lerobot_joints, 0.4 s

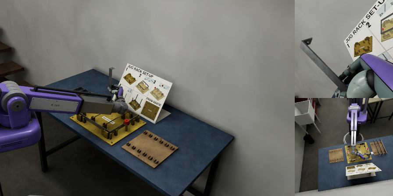R joints -8 67 205 105 -73 -33, 695 319 157, -40 92 2, 91 39 16, 20, tips 15 30 122, 21 65 123, 4 65 123, -13 65 120, -28 68 108. Torso joints 698. Base. Camera -5 -1280 1105, 46 73 -50, 87 -49 9
{"j1.pos": -8.4, "j2.pos": 67.4, "j3.pos": 205.1, "j4.pos": 104.7, "j5.pos": -73.0, "j6.pos": -32.9, "grip.pos": 22, "thumb_x.pos": 15.3, "thumb_y.pos": 29.8, "thumb_z.pos": 121.7, "index_x.pos": 21.0, "index_y.pos": 64.9, "index_z.pos": 123.0, "middle_x.pos": 3.9, "middle_y.pos": 65.3, "middle_z.pos": 122.7, "ring_x.pos": -12.6, "ring_y.pos": 65.0, "ring_z.pos": 119.6, "little_x.pos": -27.7, "little_y.pos": 68.3, "little_z.pos": 108.1, "t1.pos": 697.6, "forward.pos": 0.0, "left.pos": 0.0, "turn_left.pos": 0.0}

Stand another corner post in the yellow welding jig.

{"j1.pos": -6.5, "j2.pos": 67.5, "j3.pos": 210.5, "j4.pos": 103.8, "j5.pos": -74.7, "j6.pos": -32.3, "grip.pos": 22, "thumb_x.pos": 15.6, "thumb_y.pos": 29.4, "thumb_z.pos": 121.9, "index_x.pos": 21.0, "index_y.pos": 64.6, "index_z.pos": 123.0, "middle_x.pos": 3.9, "middle_y.pos": 65.3, "middle_z.pos": 122.7, "ring_x.pos": -12.6, "ring_y.pos": 65.3, "ring_z.pos": 119.7, "little_x.pos": -28.1, "little_y.pos": 69.8, "little_z.pos": 108.1, "t1.pos": 697.6, "forward.pos": -0.1, "left.pos": 0.0, "turn_left.pos": 0.0}
